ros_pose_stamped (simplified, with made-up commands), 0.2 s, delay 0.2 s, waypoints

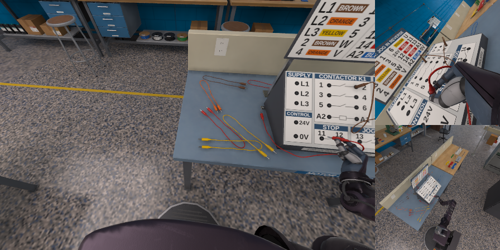R 420 -506 147, 93 37 10, 38 -92 -9, 2, tips 11 29 104, 14 48 106, 6 38 53, -9 36 47, -18 35 43. Base. Head 6 55. Camera 122 4 581, 58 7 -82, 11 -99 0
pose: {position: {x: 0.4196, y: -0.5062, z: 0.1465}, orientation: {x: -0.665, y: -0.095, z: -0.721, w: 0.173}}
gripper: {position: 0.0015}
thumb: {thumb_x: 0.0112, thumb_y: 0.0286, thumb_z: 0.1045}
index: {index_x: 0.0141, index_y: 0.0476, index_z: 0.1059}
middle: {middle_x: 0.0057, middle_y: 0.0378, middle_z: 0.0530}
ring: {ring_x: -0.0086, ring_y: 0.0359, ring_z: 0.0474}
little: {little_x: -0.0185, little_y: 0.0351, little_z: 0.0430}
base: {forward: 0.0000, left: 0.0000, turn_left: 0.000}
head: {pan: 0.113, tilt: 0.954}

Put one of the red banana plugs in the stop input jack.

pose: {position: {x: 0.4354, y: -0.5237, z: 0.1276}, orientation: {x: -0.709, y: -0.204, z: -0.670, w: 0.078}}
gripper: {position: 0.0000}
thumb: {thumb_x: 0.0152, thumb_y: 0.0498, thumb_z: 0.0957}
index: {index_x: 0.0173, index_y: 0.0256, index_z: 0.0957}
middle: {middle_x: 0.0057, middle_y: 0.0378, middle_z: 0.0529}
ring: {ring_x: -0.0087, ring_y: 0.0361, ring_z: 0.0472}
little: {little_x: -0.0181, little_y: 0.0351, little_z: 0.0436}
base: {forward: 0.0001, left: 0.0005, turn_left: 0.000}
